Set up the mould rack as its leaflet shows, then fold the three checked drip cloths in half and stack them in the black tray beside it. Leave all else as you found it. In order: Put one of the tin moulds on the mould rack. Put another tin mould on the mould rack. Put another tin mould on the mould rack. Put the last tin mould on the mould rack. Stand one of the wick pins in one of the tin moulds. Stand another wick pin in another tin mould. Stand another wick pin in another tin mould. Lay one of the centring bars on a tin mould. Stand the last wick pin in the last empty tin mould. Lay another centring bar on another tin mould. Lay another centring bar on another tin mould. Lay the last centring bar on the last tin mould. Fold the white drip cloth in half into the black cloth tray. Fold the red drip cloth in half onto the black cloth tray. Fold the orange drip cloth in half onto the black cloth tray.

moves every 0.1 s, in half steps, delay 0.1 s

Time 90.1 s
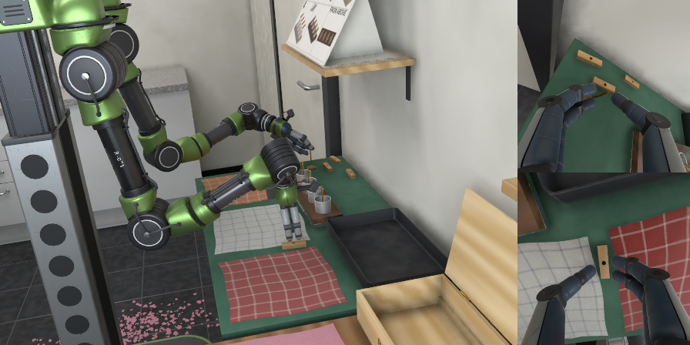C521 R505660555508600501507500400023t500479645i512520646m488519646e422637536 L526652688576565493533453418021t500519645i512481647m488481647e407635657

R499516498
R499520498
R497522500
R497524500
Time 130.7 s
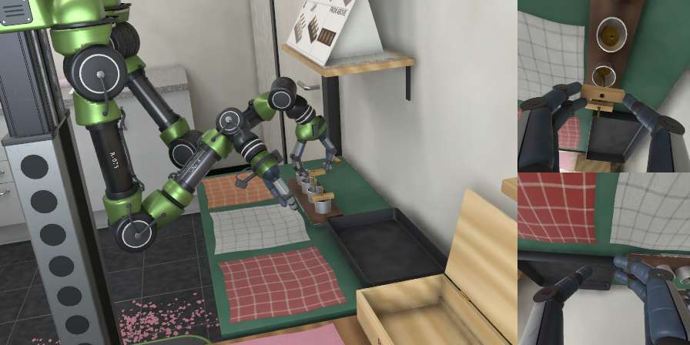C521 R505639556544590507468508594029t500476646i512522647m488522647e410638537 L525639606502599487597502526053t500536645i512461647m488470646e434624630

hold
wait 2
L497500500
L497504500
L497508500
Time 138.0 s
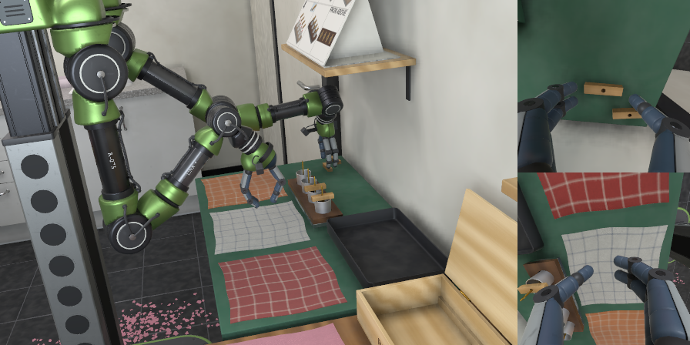C521 R489642568503600501401503486029t500476646i512522647m488522647e407638535 L542662684502600500479500598073t500545645i512455646m488455646e459606654

hold
L497502500
L497504500
L497510500
L497514500
L497516500
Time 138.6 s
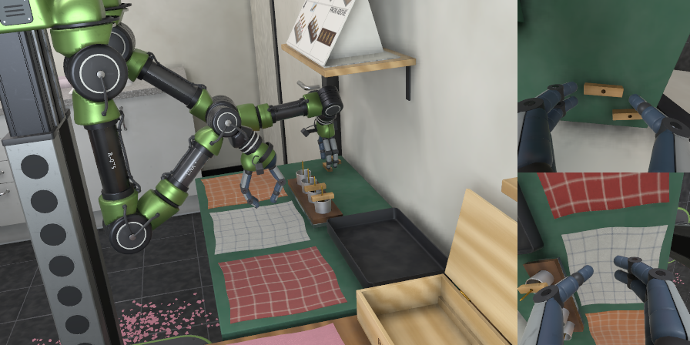C521 R489642568503600501401503486029t500476646i512522647m488522647e407638535 L542663684502600500479500598073t500545645i512455646m488455646e459606654

L496516498
L496514498
L496510498
L497506500502498499500
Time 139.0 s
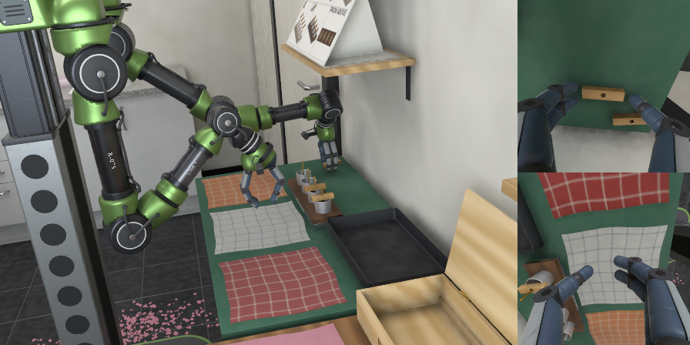C521 R489642568503600501401503486029t500476646i512522647m488522647e407638535 L541666684502600500479500598073t500545645i512455646m488455646e458606654

hold
hold
L497498500500500500500
hold
hold
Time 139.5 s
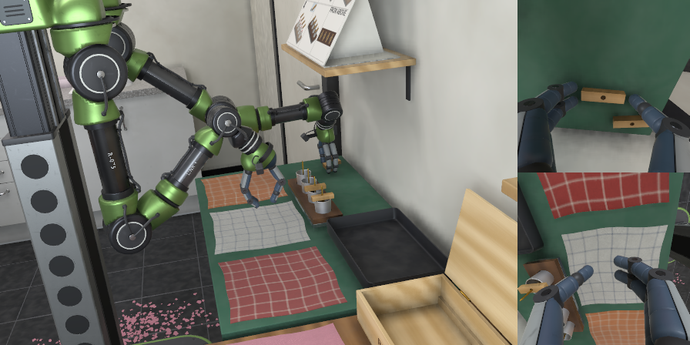C521 R489642568503600501401503486029t500476646i512522647m488522647e407638535 L541667684502600500479500598073t500545645i512455646m488455646e458606654

Lt500491500i500509500m500509500
Lt500498500i500502500m500502500
Lt500494500i500504500m500505500
Lt500494500i500505500m500505500
hold
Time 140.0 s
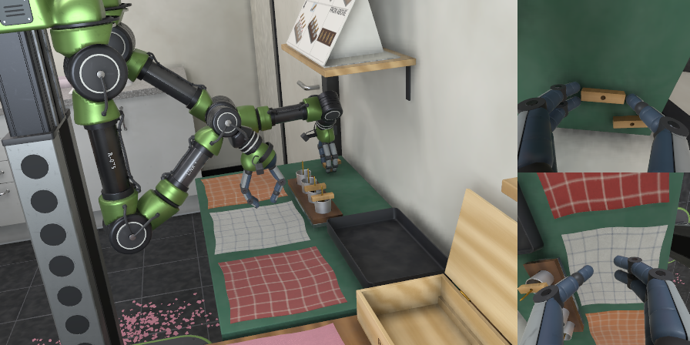C521 R489642568503600501401503486029t500476646i512522647m488522647e407638535 L541667684502600500479500598062t500539645i512459647m488461646e458606654

Lt500494500i500506500m500505500
Lt500495500i500506500m500505500
Lt500495499
Lt500495499i500506499
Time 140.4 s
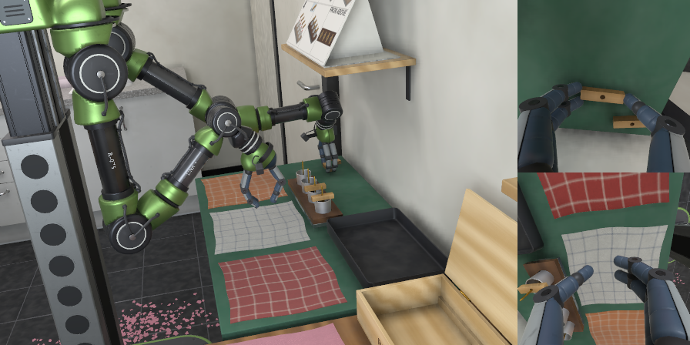C521 R489642568503600501401503486029t500476646i512522647m488522647e407638535 L541667684502600500479500598057t500537646i512461647m488464646e458606654

Lt500494499i500507499m500504500
hold
hold
L497496500
L497492500
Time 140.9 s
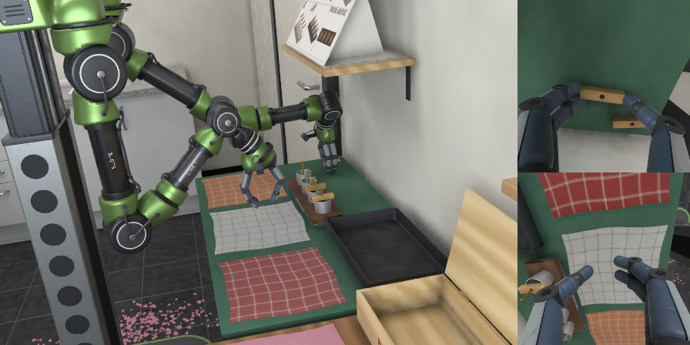C521 R489642568503600501401503486029t500476646i512522647m488522647e407638535 L541667684502600500479500598054t500536645i512461647m488467647e458606654

L497488500
L499484498
L496480495500502500500
L496474488500506500500
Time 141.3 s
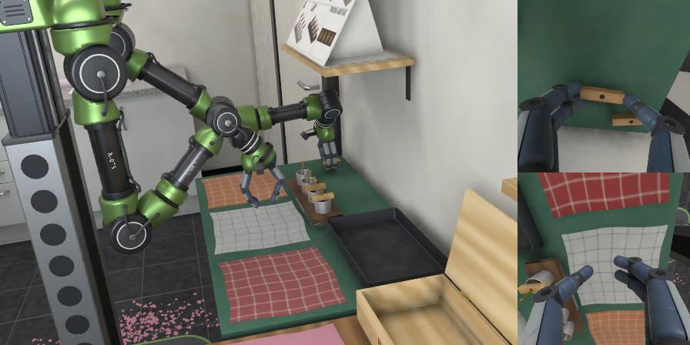C521 R489642568503600501401503486029t500476646i512522647m488522647e407638535 L541665684502600500479500598054t500536645i512461647m488467647e458606654

L494466479500512500500
L493458469500518500500
L493452459501526502500
L492448452501530502500
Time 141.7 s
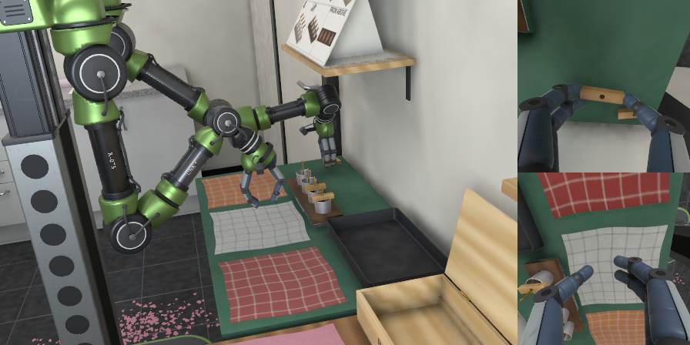C521 R489642568503600501401503486029t500476646i512522647m488522647e407638535 L540659680502600500487500599054t500536645i512461647m488467647e456609652

L493448444500536500500
L490452441500538500500
L489456436500542500500
L490462434501546502500
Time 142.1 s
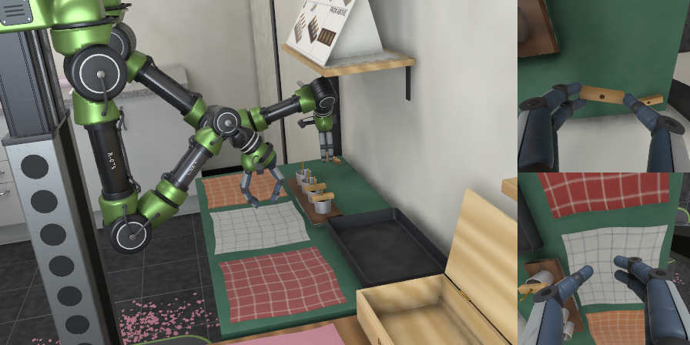C521 R489642568503600501401503486029t500476646i512522647m488522647e407638535 L539651671502600500508499600054t500536645i512461647m488467647e452613648

L490466431501548502500
L489468429500550500500
L489470429500550500500
L489470429500550500500
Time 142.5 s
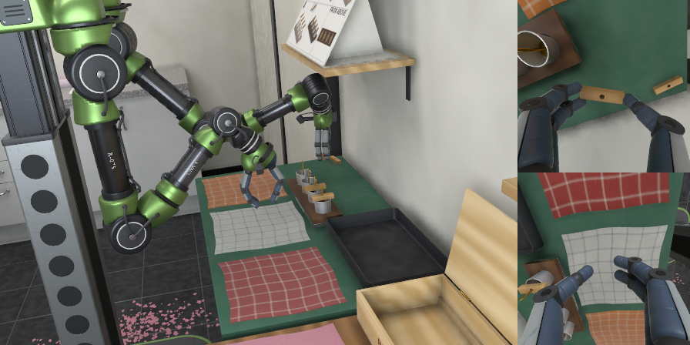C521 R489642568503600501401503486029t500476646i512522647m488522647e407638535 L538646660501600501535499594054t500536645i512461647m488467647e449616644

L489470429500550500500
L489470429500548500500
L486472429500548500500
L484474430500548500500
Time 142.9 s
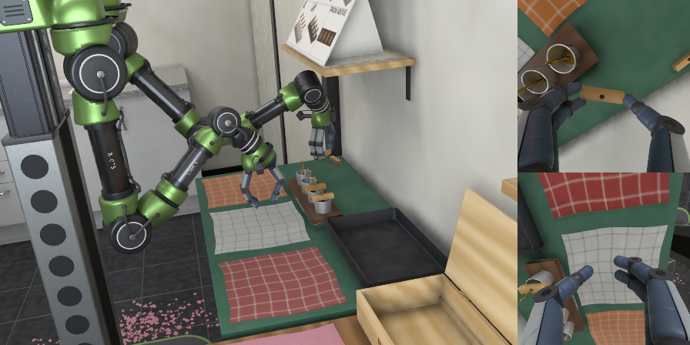C521 R489642568503600501401503486029t500476646i512522647m488522647e407638535 L537642648501600501559499581054t500536645i512461647m488467647e445618640

L481478430500548500500
L480482431500546503500
L477488431501546502500
L474490431500544500500
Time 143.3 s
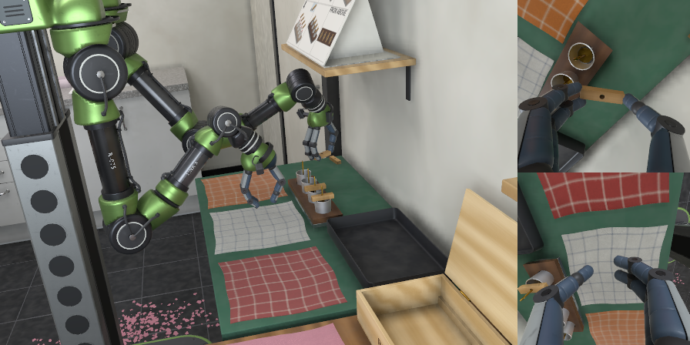C521 R489642568503600501401503486029t500476646i512522647m488522647e407638535 L534639637501600501578499563054t500536645i512461647m488467647e443620636

L471492433500544500500
L469494437498542501500
L467494444498538501500
L466496453500534500500
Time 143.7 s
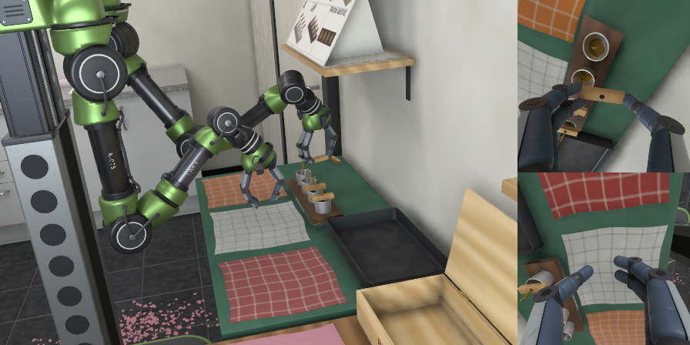C521 R489642568503600501401503486029t500476646i512522647m488522647e407638535 L529638627500600501590499543054t500536645i512461647m488467647e439623634

L465498464500530500500
L465498477500524500500
L469500484498518501500
L474500490498514501500
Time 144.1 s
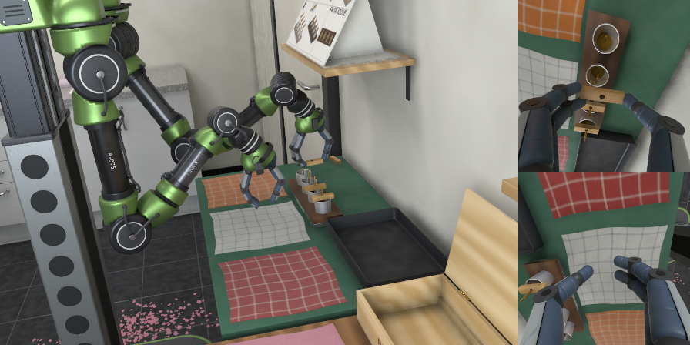C521 R489642568503600501401503486029t500476646i512522647m488522647e407638535 L524638622501600501596499529054t500536645i512461647m488467647e434625633

L483500495
hold
hold
hold
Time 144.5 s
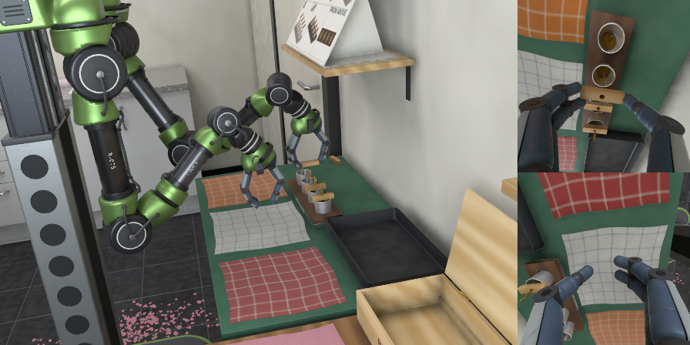C521 R489642568503600501401503486029t500476646i512522647m488522647e407638535 L522638621500600500597500525054t500536645i512461647m488467647e433626634

L497500503
L497502505
L495504507
L496504508
L496504508
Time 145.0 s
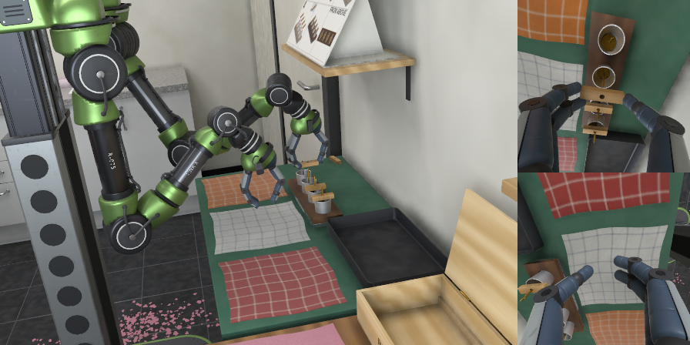C521 R489642568503600501401503486029t500476646i512522647m488522647e407638535 L522639622500600500597500526054t500536645i512461647m488467647e432626634

L496506508
L496506508502498499500
L496504508
hold
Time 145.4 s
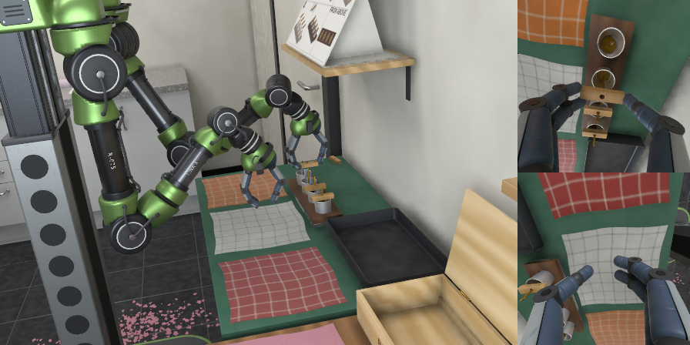C521 R489642568503600501401503486029t500476646i512522647m488522647e407638535 L522640623500600501597500526054t500536645i512461647m488467647e431627635

hold
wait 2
L497502500
L497504500
L497508500497500500500
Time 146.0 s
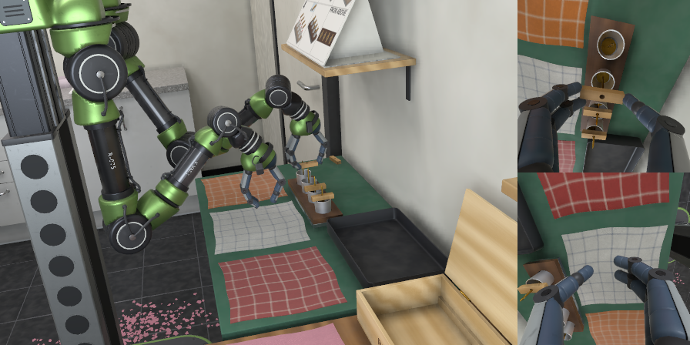C521 R489642568503600501401503486029t500476646i512522647m488522647e407638535 L522640624500600501596499526054t500536645i512461647m488467647e431627635

L497510500
L498514501
L498518501
L498520501500502500500
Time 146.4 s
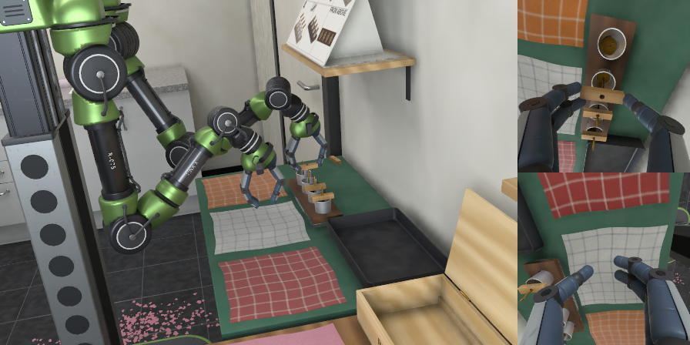C521 R489642568503600501401503486029t500476646i512522647m488522647e407638535 L522642623500600500596500526054t500536645i512461647m488467647e430627635

L498524501
L497524500
L497526500
L497524500
